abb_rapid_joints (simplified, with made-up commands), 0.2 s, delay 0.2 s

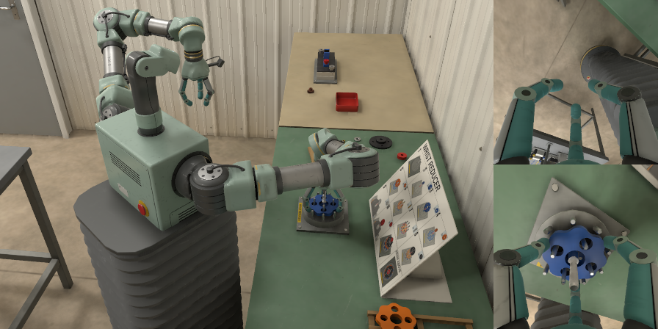R joints 93 36 -112 102 -120 85 2, 500 -199 921, 4 -6 -100, -76 -64 0, 91, tips 0 -51 146, 48 26 147, -48 27 146. L joints 142 52 -118 125 -90 104 -46, 355 251 1195, 0 0 -100, 22 -97 0, 45, tips 0 31 147, 27 -15 147, -27 -15 147. Torso joints 425. Base. Camera -473 -949 1965, 53 61 -59, 74 -67 -4
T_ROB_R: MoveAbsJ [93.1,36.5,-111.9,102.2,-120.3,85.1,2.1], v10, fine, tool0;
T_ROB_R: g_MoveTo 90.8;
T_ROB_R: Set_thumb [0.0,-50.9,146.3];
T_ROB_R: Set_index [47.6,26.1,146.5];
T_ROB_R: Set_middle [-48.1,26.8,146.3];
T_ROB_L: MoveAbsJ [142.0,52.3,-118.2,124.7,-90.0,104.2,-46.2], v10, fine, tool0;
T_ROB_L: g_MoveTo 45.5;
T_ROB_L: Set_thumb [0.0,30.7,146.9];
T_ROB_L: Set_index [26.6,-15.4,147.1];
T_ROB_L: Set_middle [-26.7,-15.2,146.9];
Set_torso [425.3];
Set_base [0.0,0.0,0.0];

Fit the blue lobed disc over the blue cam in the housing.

T_ROB_R: MoveAbsJ [92.2,37.6,-110.6,99.9,-116.6,84.1,-2.0], v50, fine, tool0;
T_ROB_R: g_MoveTo 75.9;
T_ROB_R: Set_thumb [0.0,-26.2,141.6];
T_ROB_R: Set_index [12.6,7.1,137.5];
T_ROB_R: Set_middle [-14.1,5.8,137.3];
T_ROB_L: g_MoveTo 45.3;
T_ROB_L: Set_thumb [0.0,30.8,146.9];
T_ROB_L: Set_index [26.7,-15.6,147.1];
T_ROB_L: Set_middle [-26.8,-14.6,146.8];
